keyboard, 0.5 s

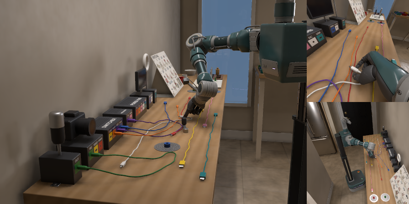R 147 437 1560, -51 85 12, 23 0 97, 8, tips 15 31 124, 16 63 126, 6 44 71, -10 41 64, -22 40 58. Base. Camera 454, 0 23 97, 100 2 0

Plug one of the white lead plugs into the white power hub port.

> d5 r15 s1 middle 0 0 3 ring 0 -1 1 little 1 0 1
